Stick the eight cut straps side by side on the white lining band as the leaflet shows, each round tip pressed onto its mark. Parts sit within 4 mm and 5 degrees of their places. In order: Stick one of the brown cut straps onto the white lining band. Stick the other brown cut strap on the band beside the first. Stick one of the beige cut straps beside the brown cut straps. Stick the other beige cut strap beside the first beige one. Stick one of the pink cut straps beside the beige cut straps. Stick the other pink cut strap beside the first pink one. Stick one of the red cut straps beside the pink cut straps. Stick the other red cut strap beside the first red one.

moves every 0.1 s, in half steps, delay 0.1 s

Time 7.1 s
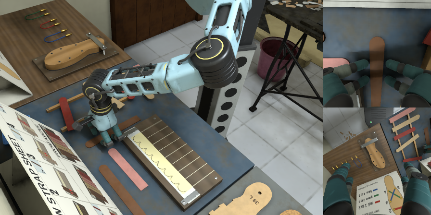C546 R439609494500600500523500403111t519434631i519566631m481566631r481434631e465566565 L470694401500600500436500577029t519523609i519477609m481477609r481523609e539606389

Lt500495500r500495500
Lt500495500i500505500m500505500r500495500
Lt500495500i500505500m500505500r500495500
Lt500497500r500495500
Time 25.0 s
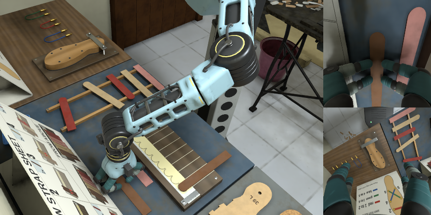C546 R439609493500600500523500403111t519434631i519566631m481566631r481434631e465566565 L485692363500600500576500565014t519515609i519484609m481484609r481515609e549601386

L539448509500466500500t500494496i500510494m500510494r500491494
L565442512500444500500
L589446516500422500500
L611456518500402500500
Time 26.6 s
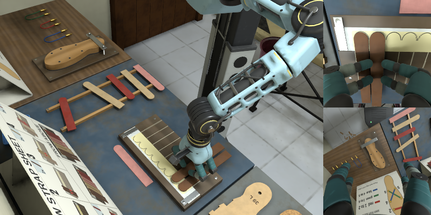C546 R439609493500600500523500403111t519434631i519566631m481566631r481434631e465565565 L535686371500600500437500577014t519515609i519484609m481484609r481515609e589582393

hold
L502506502
L502512502
L502512502
hold
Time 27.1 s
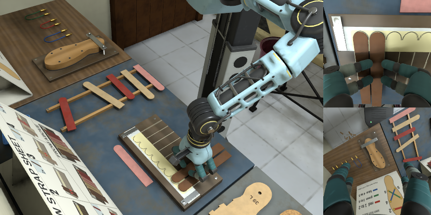C546 R439609494500600500523500403111t519434631i519566631m481566631r481434631e465565565 L535688371500600500437500577014t519515609i519484609m481484609r481515609e588583393

hold
hold
Lt500497498i500505497m500505497r500495498
Lt500501500i500499500m500499500r500500499
Lt500502500i500498500m500498500r500502500
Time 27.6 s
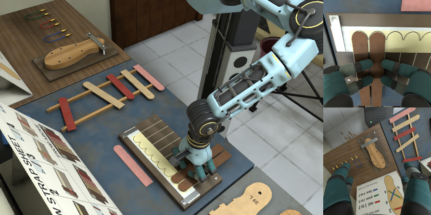C546 R439609494500600500523500403111t519434631i519566631m481566631r481434631e465565565 L535688371500600500437500577014t519515609i519485609m481484609r481515609e588583393

Lt500502500
Lr500502500
hold
L498496498i500498501m500498501
L490488492
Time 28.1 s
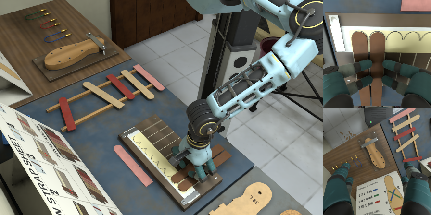C546 R439609494500600500523500403111t519434631i519566631m481566631r481434631e465565565 L535688371500600500437500577017t519517609i519484608m481483608r481517609e588583393

L481484475503500497500i500498501
L474486453506500493500
L476494450506500493500
L484502464
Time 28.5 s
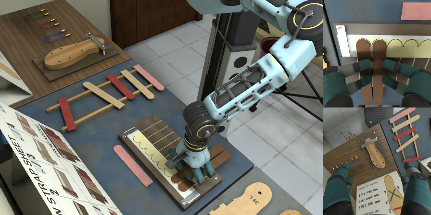C546 R439609494500600500523500403111t519434631i519566631m481566631r481434631e465565565 L532687367502600502437500577019t519517609i519482609m481482609r481518609e586584391

L495510485
L501516496
L503516503
Lt500501501i500500501
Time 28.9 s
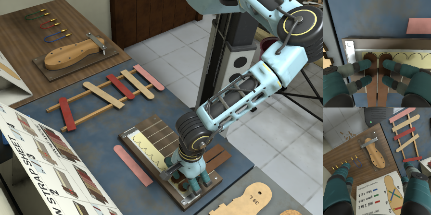C546 R439609494500600500523500403111t519434631i519566631m481566631r481434631e465565565 L530688362504600503437500577018t519517608i519482608m481482609r481518609e582586389

L502512502
hold
Lt500502502
Li500499503
L502508502t500506503i500495503m500497501r500504501
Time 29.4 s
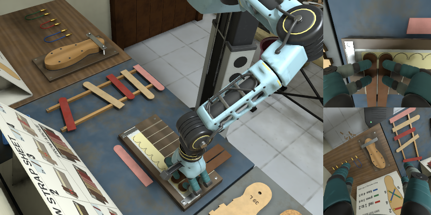C546 R440609494500600500523500403111t519434631i519566631m481566631r481434631e465565565 L530688362503600502437500577018t519517608i519483607m481482609r481518609e581586389

L502496502t500507503m500496500
L501482504i500494503
L493474513500506498500t500506503i500494503m500497500
L482468527500512500500i500497501m500499500
L464468551500522500500t500499499i500501499
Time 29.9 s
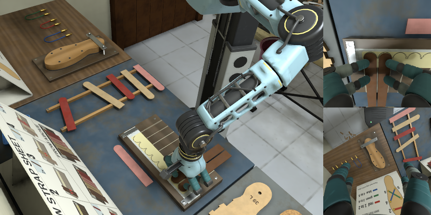C546 R439610493500600500523500403111t519434631i519566631m481566631r481434631e465566565 L530686362504600503437500578029t519523610i519478610m481478609r481521609e582585390

L444472576502532502500t500497499
L421478599502544502500m500501500
L407482617502552502500t500498499
L398486629502556502500
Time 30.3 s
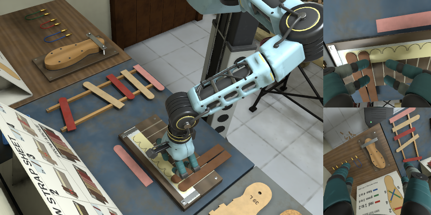C546 R439609494500600500523500403111t519434631i519566631m481566631r481434631e465565565 L521682373503600502451500587027t519522610i519478609m481478609r481521609e581585389

L394490634501558504500
L394492634501558504500
L394496634501560504500
L394498634501560504500
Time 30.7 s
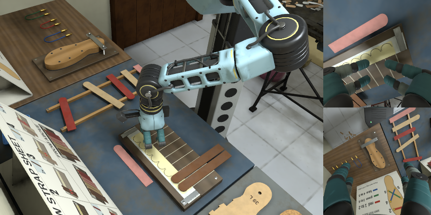C546 R439609494500600500523500403111t519434631i519566631m481566631r481434631e465565565 L503680394503600502483499599026t519521609i519479609m481479609r481521609e570590386

L392500636501560504500
L392502634499558504500e361548516
L392504634499558504500e356542530
L394508634499560504500e353538545
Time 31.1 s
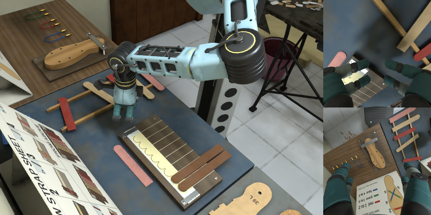C546 R439609493500600500523500403111t519434631i519566631m481566631r481434631e465565565 L485680416502600501518499598026t519521609i519479609m481479609r481521609e549599386

L397512631499558504500
L410516617499550504500
L427520597499542504500
L450522567500528502500
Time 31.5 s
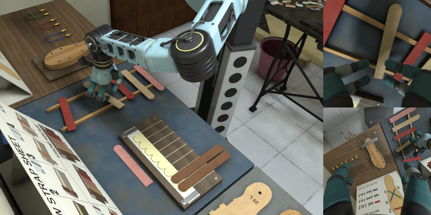C546 R439609494500600500523500403111t519434631i519566631m481566631r481434631e465566565 L467682438501600500549500587026t519521609i519479609m481479609r481521609e525606394

L471522541502518502500
hold
L496506507
hold
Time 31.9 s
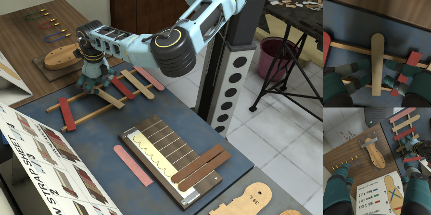C546 R439609494500600500523500403111t519434631i519566631m481566631r481434631e465566565 L460686447501600500561500580026t519521609i519479609m481479609r481521609e517609401

hold
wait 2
L502500500
L502500498
hold
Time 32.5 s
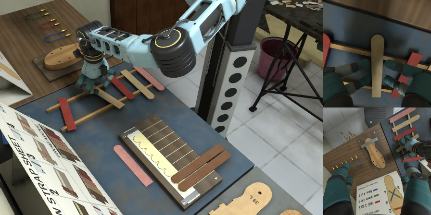C546 R439609494500600500523500403111t519434631i519566631m481566631r481434631e465566565 L459686447500600500561500579026t519521609i519479609m481479609r481521609e517609401

hold
hold
L504510499
L506522499
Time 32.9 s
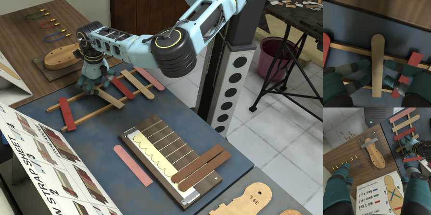C546 R439609494500600500523500403111t519434631i519566631m481566631r481434631e465566565 L459686447500600500561500579026t519521609i519479609m481479609r481521609e517609401

L506526499
L506524501
L504514501
hold
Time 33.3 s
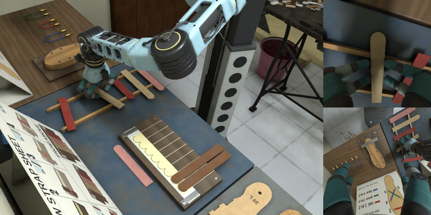C546 R439609494500600500523500403111t519434631i519566631m481566631r481434631e465566565 L460691446500600500561500579026t519521609i519479609m481479609r481521609e517611401

hold
hold
Lt500496501i500505500m500505500r500495500
hold
Lt500496501i500505500m500505500r500495500
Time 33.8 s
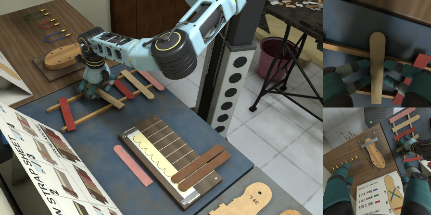C546 R439609494500600500523500403111t519434631i519566631m481566631r481434631e465566565 L460691446500600500561500579022t519519609i519480609m481481609r481520609e517611401

Lt500495501i500505500r500495500
Lt500499499i500502499m500502499r500498498
Lt500498498i500504497m500504497r500496497
Lt500497498i500505497m500505498r500495497
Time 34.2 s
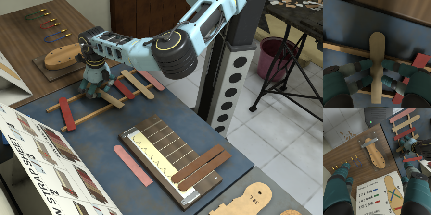C546 R439609494500600500523500403111t519434631i519566631m481566631r481434631e465566565 L460690446500600500561500579015t519516609i519484609m481484609r481516609e517611401

L502496498498498500500m500505498r500495498
L507486495i500506498m500506498r500494498
L518474484500490500500t500496498i500506497m500507497r500493497
L534464469500482500500t500495497i500507496m500507496r500493496
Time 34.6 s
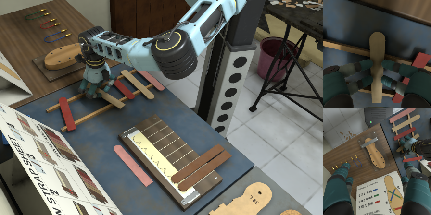C546 R439609494500600500523500403111t519434631i519566631m481566631r481434631e465566565 L461690446500600500560500580014t519516609i519485609m481484609r481515609e517611401

L554462449500470500500i500508495m500508495r500492495e557470455
L573464430500462500500e579468448
L584470416500454500500t500494496i500509494m500509494r500491494e596462446
L592476410500450500500
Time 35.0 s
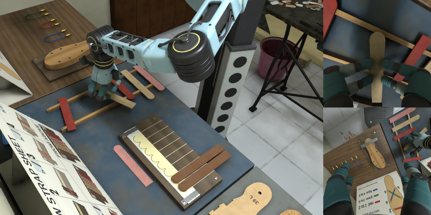C546 R439609494500600500523500403111t519434631i519566631m481566631r481434631e465566565 L472683435499600500542500591014t519516609i519485609m481485609r481515609e531605391

L594480408500448498500t500493496i500510493m500510493r500490493
L597486407500448498500
L597490405500448498500
L597492403498446498500
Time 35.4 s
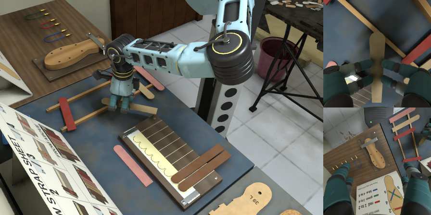C546 R439609493500600500523500403111t519434631i519566631m481566631r481434631e465566565 L485681421499600500517500599014t519515609i519485609m481485609r481515609e546600386

L602494400498444498500
L605496396498442498500
L610500391500440498500
L613504388500438500500
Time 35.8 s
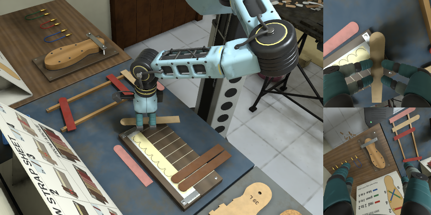C546 R439609494500600500523500403111t519434631i519566631m481566631r481434631e465566565 L505680401500600500480500598014t519515609i519485609m481485609r481515609e572590386

L615510386500436500500e594458531
L613516390498438500500e577470531
L597520405498448500500e554478524
L578524425498458498500e530486515
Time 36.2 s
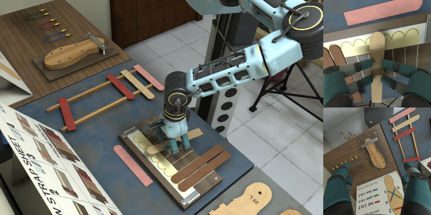C546 R439609494500600500523500403111t519434631i519566631m481566631r481434631e465566565 L523682383499600500447499585014t519515609i519485609m481485609r481515609e586584392

L552522452498474498500
L528520475500486500500
L512512490498494500500
hold
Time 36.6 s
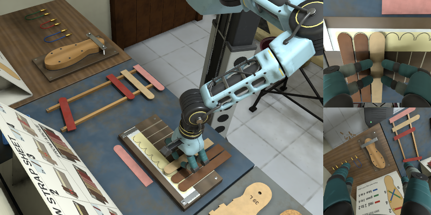C546 R439609494500600500523500403111t519434631i519566631m481566631r481434631e465566565 L530686376500600500437500578014t519515609i519484609m481484609r481515609e588583392

hold
hold
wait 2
L501498504
hold
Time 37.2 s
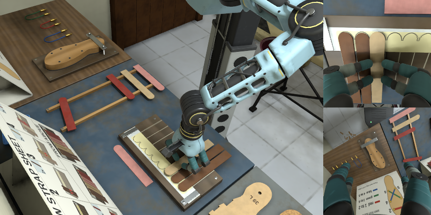C546 R439609494500600500523500403111t519434631i519566631m481566631r481434631e465566565 L530686376500600500436500577014t519515609i519484609m481484609r481515609e587583392

hold
hold
L502506502500502500500
L502512502
L502512502
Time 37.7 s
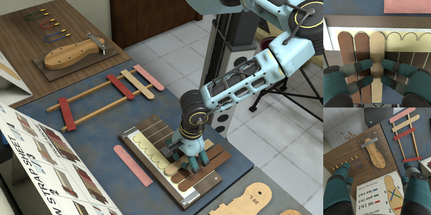C546 R439609494500600500523500403111t519434631i519566631m481566631r481434631e465566565 L530687376500600500437500577014t519515609i519484609m481484609r481515609e587583392

hold
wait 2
Lt500497498i500505497m500506496r500495497
Lt500499500i500500501m500500501r500499500
Lt500502500i500498500m500498500r500502500
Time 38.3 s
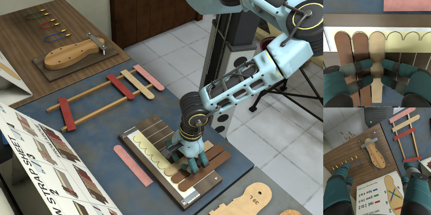C546 R439609494500600500523500403111t519434631i519566631m481566631r481434631e465566565 L530688376500600499437501578014t519515609i519485609m481485609r481516609e586583392

Li500497500m500497500
Lt500502500r500502500
hold
L497496497502500500500
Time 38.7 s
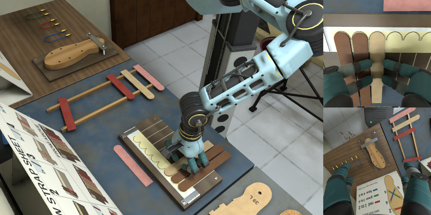C546 R439609494500600500523500403111t519434631i519566631m481566631r481434631e465566565 L530688376500600500437501578018t519517609i519483608m481483608r481517609e586583392

L490488492502500498500i500498501m500498501
L481484475503500497500
L475486454506500493500
L476492450
